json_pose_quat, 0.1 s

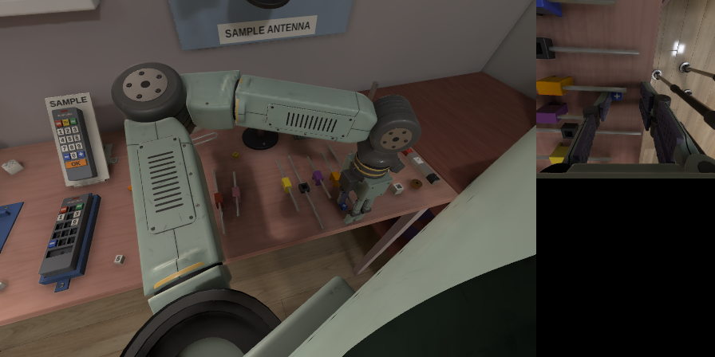R 340 -372 26, 0 0 -100, -95 31 0, 42. Base. Camera 218 -44 495, 51 -37 -78, -58 -81 0
{"arm": {"position": [0.340, -0.372, 0.026], "rotation": [0.001, 0.589, -0.808, 0.002], "gripper": 0.042}, "base": [0.000, 0.000, 0.000]}

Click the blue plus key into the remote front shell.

{"arm": {"position": [0.341, -0.371, 0.026], "rotation": [0.001, 0.590, -0.807, 0.001], "gripper": 0.009}}
